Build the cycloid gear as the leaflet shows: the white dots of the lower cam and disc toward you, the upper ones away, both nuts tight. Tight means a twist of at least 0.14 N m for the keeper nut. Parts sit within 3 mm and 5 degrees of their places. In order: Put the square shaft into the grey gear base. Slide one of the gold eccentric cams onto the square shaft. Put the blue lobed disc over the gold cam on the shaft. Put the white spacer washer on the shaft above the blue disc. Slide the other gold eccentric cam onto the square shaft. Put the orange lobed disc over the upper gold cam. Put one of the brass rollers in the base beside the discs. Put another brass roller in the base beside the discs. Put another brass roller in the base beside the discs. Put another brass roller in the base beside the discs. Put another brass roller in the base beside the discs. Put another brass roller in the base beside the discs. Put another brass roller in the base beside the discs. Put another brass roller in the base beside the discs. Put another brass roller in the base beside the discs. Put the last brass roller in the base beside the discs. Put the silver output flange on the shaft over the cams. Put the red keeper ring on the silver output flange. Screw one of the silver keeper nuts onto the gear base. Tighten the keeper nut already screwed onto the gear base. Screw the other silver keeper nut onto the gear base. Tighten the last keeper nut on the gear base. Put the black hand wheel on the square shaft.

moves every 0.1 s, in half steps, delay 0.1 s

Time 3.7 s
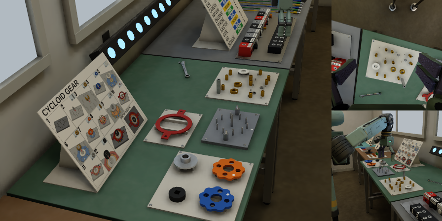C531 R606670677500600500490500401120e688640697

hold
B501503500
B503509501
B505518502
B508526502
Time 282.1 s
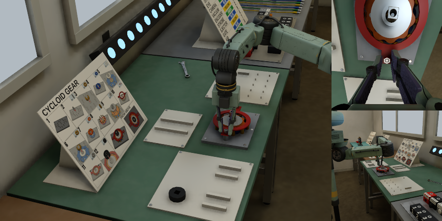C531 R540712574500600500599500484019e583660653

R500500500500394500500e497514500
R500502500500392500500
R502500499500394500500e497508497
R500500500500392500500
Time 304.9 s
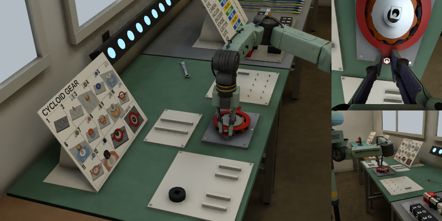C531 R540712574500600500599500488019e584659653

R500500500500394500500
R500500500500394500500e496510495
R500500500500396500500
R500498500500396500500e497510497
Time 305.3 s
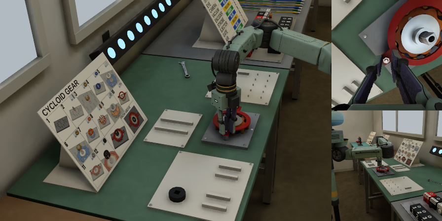C531 R540713574500600500577500564019e583662653

R500500500500394500500
R500500500500392500500e497512500
R500500500500400500500
R500502500500418500500
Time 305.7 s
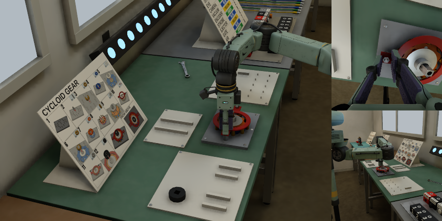C531 R540712574500600500508500600019e582665653

R500504500500440500500
R500500500500470500500
R500498500500490500500
hold
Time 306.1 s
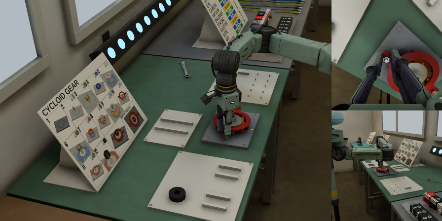C531 R540713574500600500471500596019e582668653

R500500500
R500500500500500500481
hold
hold
hold
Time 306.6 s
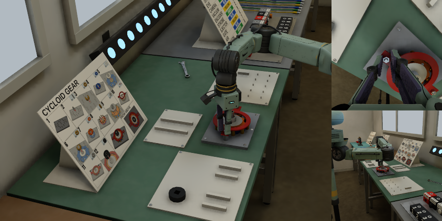C531 R540712574500600500470500596015e582668653

hold
hold
R500500503
hold
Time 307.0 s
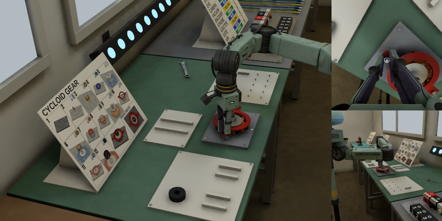C531 R540713574500600500470500596011e582668652

R500500503500504500500
R500500503500524500500e504468502
R500500503501548502500e507454505
R500500503503578500500
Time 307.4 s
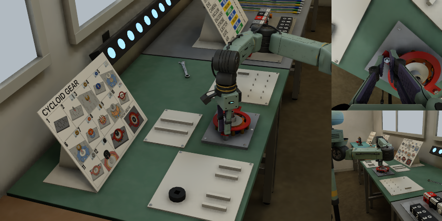C531 R540713574500600499477501597011e582665653

R500500503502598499500e502478499
R500500503502608499500
R500500503502612499500
R500500503502610499500e502478499
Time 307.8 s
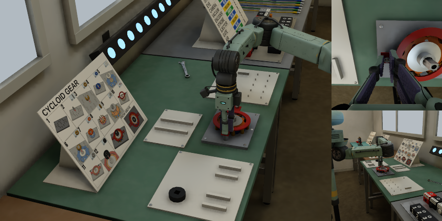C531 R540713574500600500544500590011e583660653

R500500503502610499500
R500500503503614500500
R500500503503612500500e503480500
R501498502500612500500
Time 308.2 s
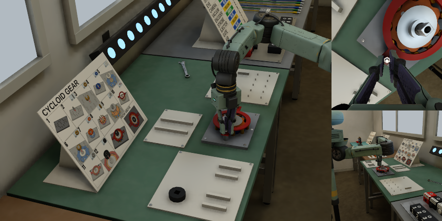C531 R540713574500600500596500529011e584657653

R501498502500610500500e504476499
R501498502500612500500
R501498502500610500500
R501498502502608499500
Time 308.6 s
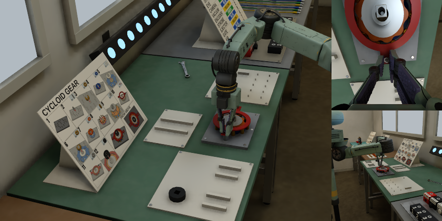C531 R540713574500600500585500448011e584652653

R501498502502610499500
R501498502500610500500
R501498502500610500500e504480499
R500498500500610500500
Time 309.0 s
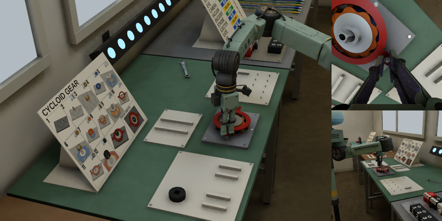C531 R540713574500600500519500402011e585650653

R500498500500610500500e503474495
R500498500500608500500
R498498501500606500500e505470493
R498498501500586500500
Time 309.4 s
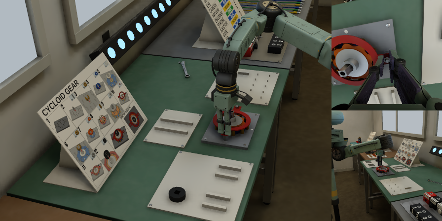C531 R540713574500600500440500420011e586645652

R498498501500568500500
R498498501500560500500
R498498501501558502500e503480495
R498498501501558502500
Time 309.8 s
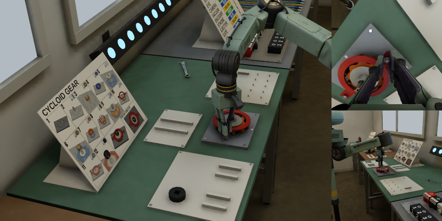C531 R540713574500600500407500463011e586641652

R498498501500556500500
R497498503500558500500e505478493
R498498504501554502500
R498498504501536502500
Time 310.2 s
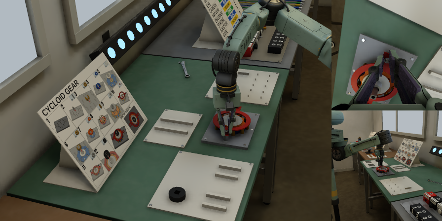C531 R540713574501600500400501503012e587637650

hold
hold
R497498503500500500514
R497498503500500500509
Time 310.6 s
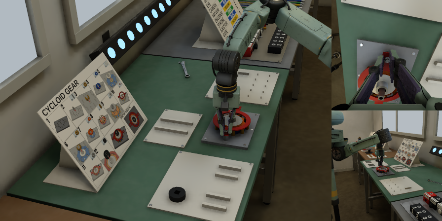C531 R541713574500600500402500519011e587636650

hold
hold
R500498500
R502488499
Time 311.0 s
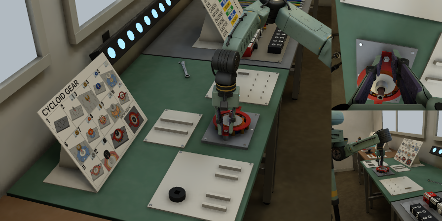C531 R540712574500600500402500519021e587636650

R502476499
R497462497
R494456490500498500540e495496494
R482470470500492500500
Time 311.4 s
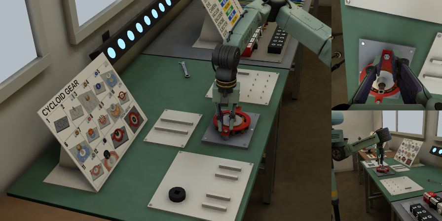C531 R540707574500600500402500519021e588634650

R467490449500488500500
R455500428502486499500
R446502415500482500500
R442502408501480502500e433512413
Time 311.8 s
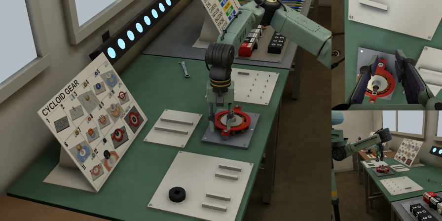C531 R533703564501600500401501511042e579636641

R441502406501480502500e439512407
R441502406498480501500e446516406
R442504408498480501500e455518407
R439504404500480503500e460518398
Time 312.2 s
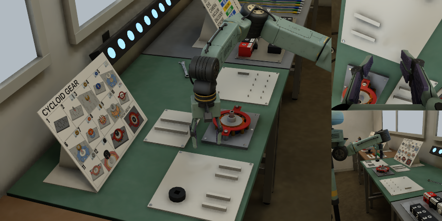C531 R521704544501600501400501496061e565639622

R441502406500482503500
R441502406498480501500
R442504410500480503500
R447506416500482503500
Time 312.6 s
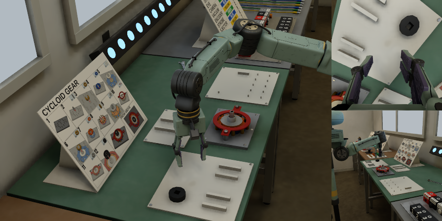C531 R507704523502600501402502482061e557644598

R457512434500486503500e499518409
R469530458498492504500e499516440
R485546479498496504500
R493546492
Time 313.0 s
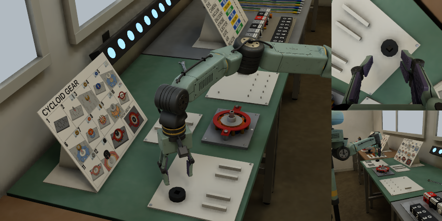C531 R498708509501600501404501471061e556649577

R496532498
R498516501
hold
hold
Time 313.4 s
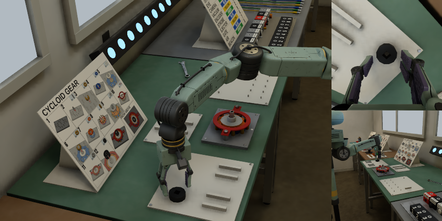C531 R497715508500600500404500471061e555653577

hold
R500506494500498500500
R502512490
R503520492
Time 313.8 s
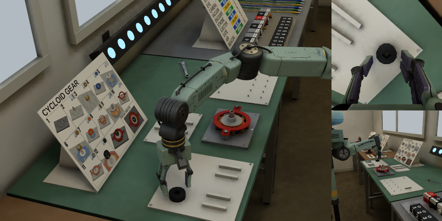C531 R497715507500600500405500470061e555653577

R500522497
R500518500
R500512500
hold
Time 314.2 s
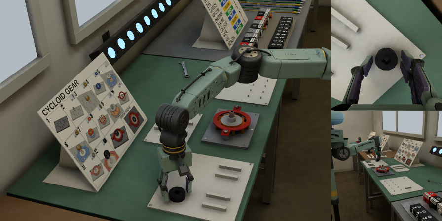C531 R498720506500600500405500470061e555656576

hold
R500500500500500500481
hold
hold
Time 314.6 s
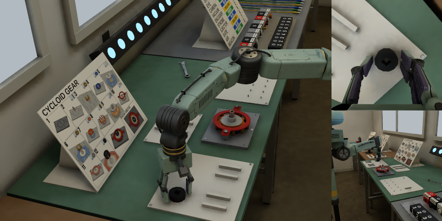C531 R498720506500600500405500470061e555656576

hold
hold
hold
hold
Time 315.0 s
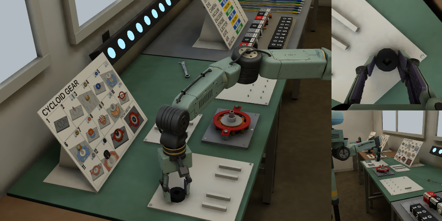C531 R498720506500600500405500470048e555656576

R500500500500500500493
hold
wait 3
R500488500
R500470500
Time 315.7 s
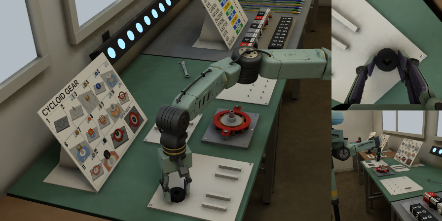C531 R498720506500600500405500470048e555656576

R500444500
R501422502e506458492
R505418509e508454503
R513426521500498500500e505458522
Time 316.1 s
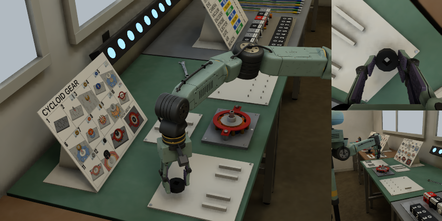C531 R498709506500600500405500470048e556650575

R528452548e502466564
R541474573500496497500e504472597
R550488592500496497500e511476617
R553492596500496497500e519480618
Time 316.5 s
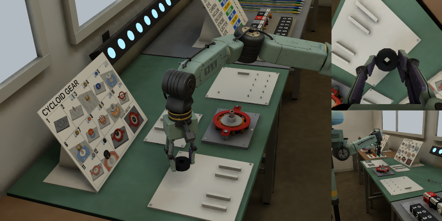C531 R503698516499600500405499468048e557642589

R555494598500496497500e527484614
R557496601500496497500e534484610
R557496601e541486607
R557494601500496497500e547488602
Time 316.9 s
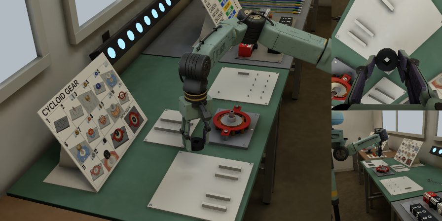C531 R515696537499600500406499465048e563638614

R556494597e551492593
R556494599502496499500e558496592
R555494598502496499500e564498587
R556496599500496497500e573498585
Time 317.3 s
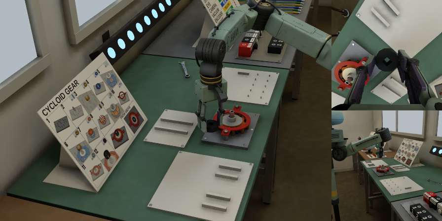C531 R528695559499600500407499462048e575636636

R558496598500496497500
R556494597500496497500
R551496591500496497500
R544500579e573506551
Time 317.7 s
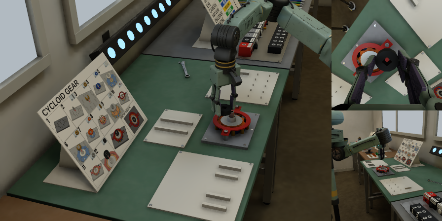C531 R541693580499600500409499460048e593637655

R531518555502498499500
R517534533
R506536513
R501530504
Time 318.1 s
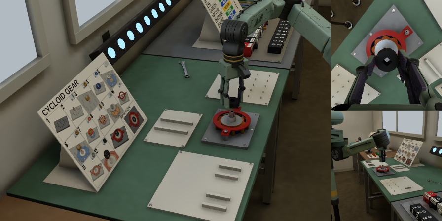C531 R548697593500600500409500458048e605639663

R500516500
hold
hold
hold
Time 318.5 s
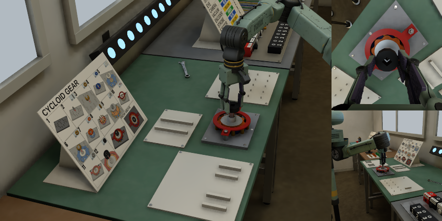C531 R548701593500600500409500458048e604641664

R498506501
R497510503
R497512503
R498514501
R500520500
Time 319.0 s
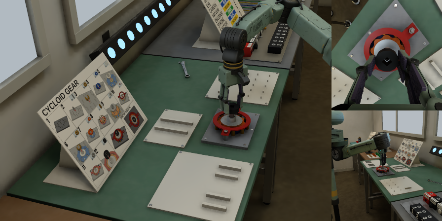C531 R548703594500600500409500458048e604642664

R500524500
R500522500
R500516500
hold
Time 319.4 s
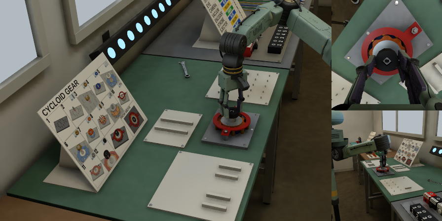C531 R548707594500600500409500458048e604645665

R500502500
hold
hold
R500502500500500500515
R500502500500500500506
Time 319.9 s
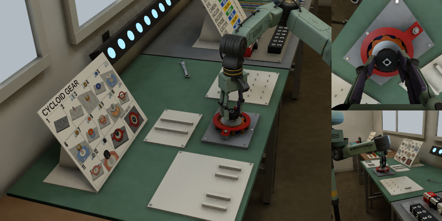C531 R548708594500600500409500458048e604645665

hold
hold
R500494500
R500484500
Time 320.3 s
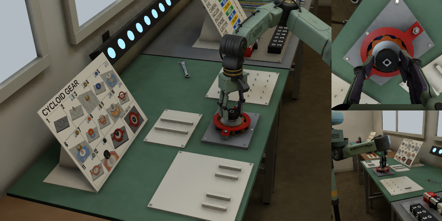C531 R548709594500600500409500458054e604645665

R500466500500500500540
R500446500500500500540e505472493
R506432498500500500540e509462492
R516422494500500500540e515460493
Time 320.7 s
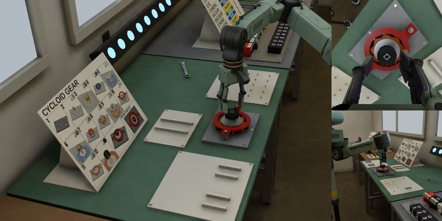C531 R548699594500600500409500458061e604642664

R534424487500500500540e519462494
R556432479500500497540e523464496
R566442475500500497538
R560454478
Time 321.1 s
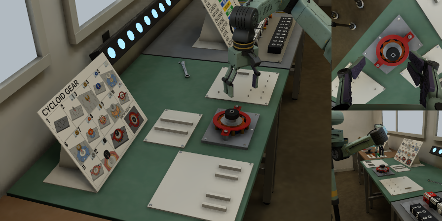C531 R557683590500600500409500458095e609633663

R547466484
R532476488
R518488493
R506496498
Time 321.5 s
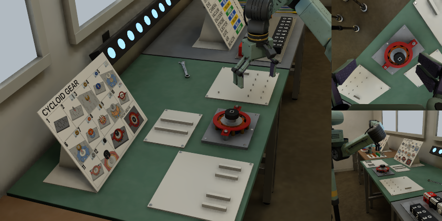C531 R566676587500600500409500458120e613629663

R500500500500500500500
hold
hold
R500500500
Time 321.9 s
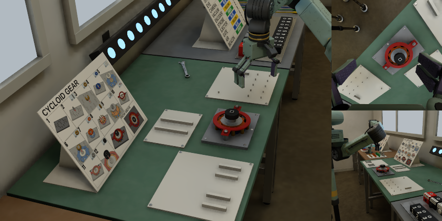C531 R566676587500600500409500458120e613629663

hold
hold
hold
hold
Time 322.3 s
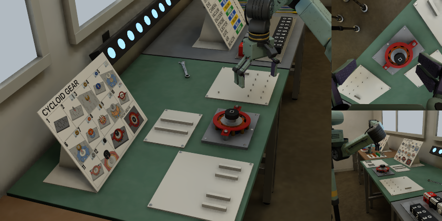C531 R566676587500600500409500458120e613629663

done
